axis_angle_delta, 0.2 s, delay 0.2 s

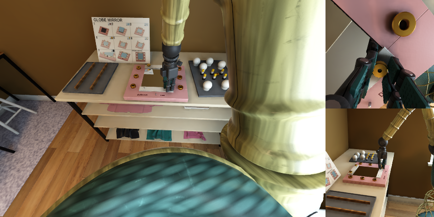R 604 -230 56, 0 1 -100, -100 -9 -1, 21. Base. Head -19 52. Camera 121 -25 522, 58 -20 -79, -33 -95 0

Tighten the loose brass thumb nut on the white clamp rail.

position: 0.0 0.1 0.0; rotation: 0.00 0.00 -1.00 5.0; gripper: 1.6
base: 0.0 0.0 0.0
head: 0.1 0.0
